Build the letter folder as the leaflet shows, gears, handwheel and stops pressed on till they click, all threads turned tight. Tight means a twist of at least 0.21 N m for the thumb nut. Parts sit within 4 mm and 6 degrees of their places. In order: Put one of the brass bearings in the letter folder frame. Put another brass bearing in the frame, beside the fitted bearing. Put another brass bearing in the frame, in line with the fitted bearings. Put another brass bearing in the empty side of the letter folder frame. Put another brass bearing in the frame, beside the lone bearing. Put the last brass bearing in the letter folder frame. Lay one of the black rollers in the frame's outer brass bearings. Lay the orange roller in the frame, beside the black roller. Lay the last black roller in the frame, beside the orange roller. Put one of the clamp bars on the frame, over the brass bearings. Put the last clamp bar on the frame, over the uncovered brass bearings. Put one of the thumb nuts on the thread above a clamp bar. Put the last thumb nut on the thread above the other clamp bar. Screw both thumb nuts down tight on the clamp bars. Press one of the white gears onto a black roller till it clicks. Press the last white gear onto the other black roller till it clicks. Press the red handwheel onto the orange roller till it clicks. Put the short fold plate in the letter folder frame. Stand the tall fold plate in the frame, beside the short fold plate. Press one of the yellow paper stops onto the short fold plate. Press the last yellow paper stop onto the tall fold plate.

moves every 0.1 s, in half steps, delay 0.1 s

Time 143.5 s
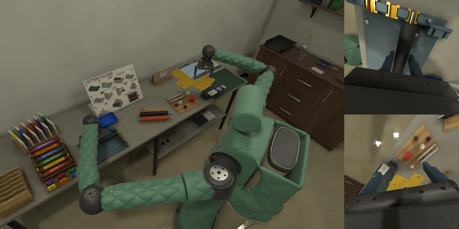C547 R581740578500600500400500494110e703718575 L401802456501600500436500577038e439734335

L502484497
L501468498
L506442502
L515422510502504501503
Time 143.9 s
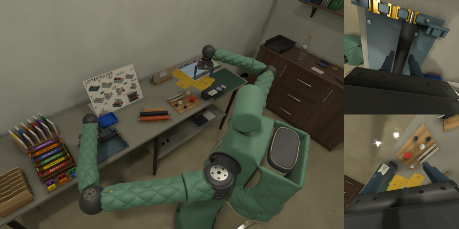C547 R581740578500600500400500494110e703719575 L402794456501600500436500577038e439731334

L538420529502508501500
L562436548500510500500
L577460561500514500500e493488556
L586480569501516498500e493496566
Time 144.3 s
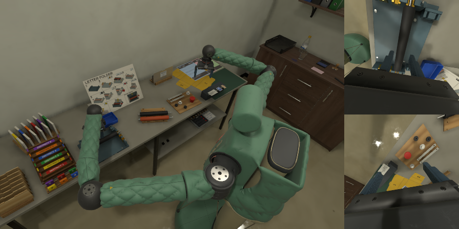C547 R581740578500600500400500494110e703718575 L413783465500600501442499581041e438726340

L586496569501516498500e494500571
L588498570500516500500
L589498569500516500500
L590500570500516500500
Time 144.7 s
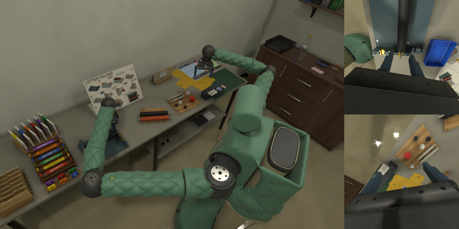C547 R581740578500600500400500494110e703718575 L433783481500600500453500588041e437726353

L587502567500514500500
L585502566500514500500
L587502567500516500500
L588500570500516500500
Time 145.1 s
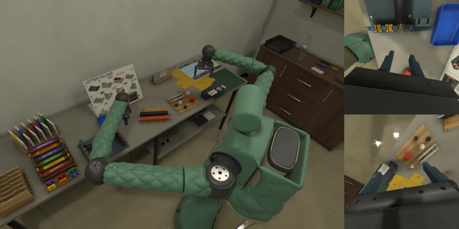C547 R581740578500600500400500494110e703718575 L449784494500600500461500592041e438727368

L588500570500516500500
L586500569503516499500
L589502569503516499500e520506591
L589506569500516500500e523502594
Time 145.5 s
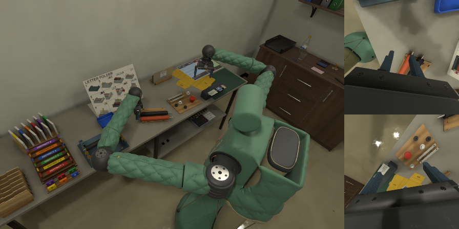C547 R581741578500600500400500494110e703718575 L467785509500600501472500596041e441728385

L585516566500514500500
L578530563500514500500
L562550550502512501500
L545562533502508501500
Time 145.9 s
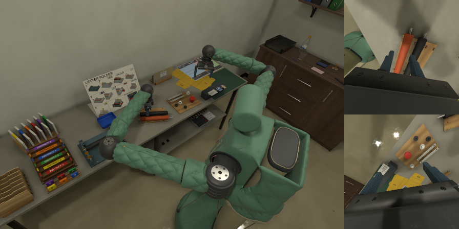C547 R581741578500600500400500494110e702719575 L482791522500600500481500598041e446731401

L526556515
L511536505501502498500
L501516498
hold
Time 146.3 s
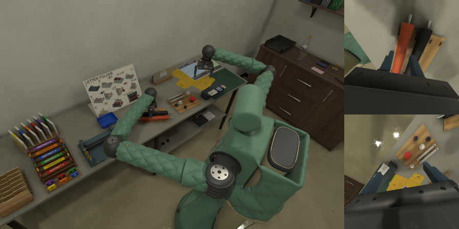C547 R581740578500600500400500493110e702719575 L486800525501600500484500599041e447736404

hold
L501496498
L501498498
L499506497
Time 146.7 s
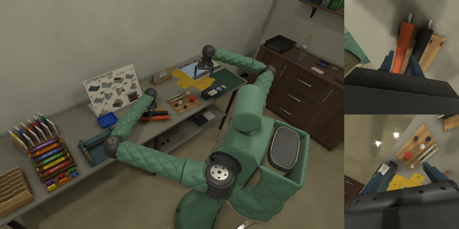C547 R581740578500600500400500494110e702719575 L486800525500600500484500599041e447736404

L499516494
L499528494499500502500
L499536497
L501534498
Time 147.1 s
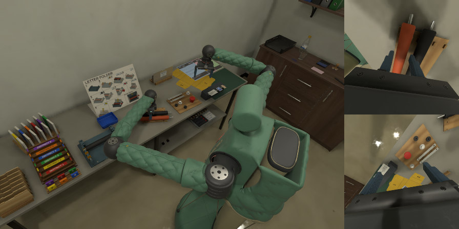C547 R581740578500600500400500494110e702719575 L485806525500600500484500599041e448739404

L501524498
hold
L499500497
L499496497502500501460
